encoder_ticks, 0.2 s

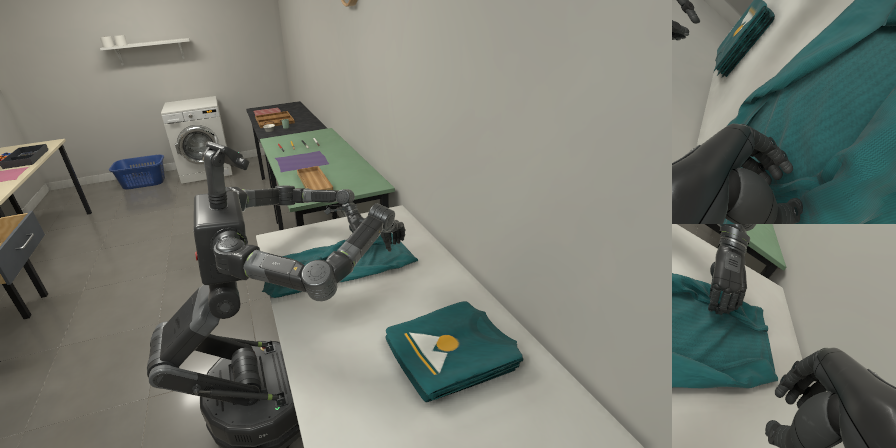R joints 92 46 -68 80 95 -67 -26, 614 -217 990, 14 0 -99, 56 82 8, 26, tips 15 26 124, 21 67 125, 4 68 125, -13 68 122, -28 70 109. L joints 76 28 -68 71 93 -64 -54, 592 83 825, 14 0 -99, -9 100 -1, 29, tips 15 -25 124, 21 -68 126, 4 -69 125, -12 -68 122, -28 -70 109. Torso joints 224. Base. Camera 102 -1376 1817, 22 84 -50, 95 -30 -7
3093,2572,1272,2953,3126,1283,1751,26,15,26,124,21,67,125,4,68,125,-13,68,122,-28,70,109,2909,2372,1270,2860,3111,1317,1437,29,15,-25,124,21,-68,126,4,-69,125,-12,-68,122,-28,-70,109,224,0,0,2048

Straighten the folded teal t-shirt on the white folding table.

3092,2572,1272,2953,3126,1283,1751,26,15,26,124,21,68,125,4,68,125,-13,68,122,-27,70,109,2909,2372,1270,2859,3111,1317,1437,20,15,-28,124,21,-62,126,4,-65,125,-12,-62,122,-28,-65,109,224,0,0,2048
